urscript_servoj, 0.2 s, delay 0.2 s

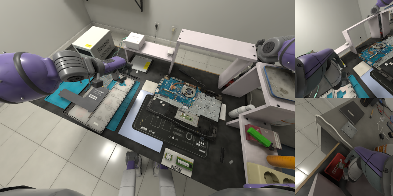R joints 117 60 -118 58 97 -71 105, 502 -503 37, 6 46 -89, -30 -84 -45, 6, tips 11 44 110, 15 86 120, 6 46 74, -10 40 66. L joints 92 64 -81 128 44 -37 46, 464 93 134, 10 -28 -96, -80 55 -24, 5, tips 17 -32 106, 18 -62 107, 7 -43 74, -10 -40 66. Torso joints 383. Base. Head 0 63. Camera 164 1 502, 46 0 -89, 0 -100 0
servoj([2.0408, 1.0473, -2.0677, 1.0201, 1.6923, -1.2321, 1.8369]) # right
rq_move(238) # right
set_thumb([0.011, 0.044, 0.110]) # right
set_index([0.015, 0.086, 0.120]) # right
set_middle([0.006, 0.046, 0.074]) # right
set_ring([-0.010, 0.040, 0.066]) # right
servoj([1.5992, 1.1155, -1.4220, 2.2313, 0.7651, -0.6440, 0.8001]) # left
rq_move(241) # left
set_thumb([0.017, -0.032, 0.106]) # left
set_index([0.018, -0.062, 0.107]) # left
set_middle([0.007, -0.043, 0.074]) # left
set_ring([-0.010, -0.040, 0.066]) # left
set_torso([0.383])
set_base([0.000, 0.000, 0.0000])
set_head([-0.0014, 1.0986])

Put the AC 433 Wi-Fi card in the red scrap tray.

servoj([2.1116, 1.0949, -2.0484, 1.0839, 1.6627, -1.3051, 1.8477]) # right
rq_move(227) # right
set_thumb([0.012, 0.042, 0.110]) # right
set_index([0.016, 0.091, 0.119]) # right
set_middle([0.006, 0.046, 0.075]) # right
servoj([1.5997, 1.1164, -1.4218, 2.2320, 0.7656, -0.6438, 0.7999]) # left
set_thumb([0.017, -0.033, 0.105]) # left
set_middle([0.006, -0.043, 0.073]) # left
set_ring([-0.010, -0.040, 0.067]) # left
set_base([0.000, 0.000, -0.0004])
set_head([-0.0020, 1.0968])
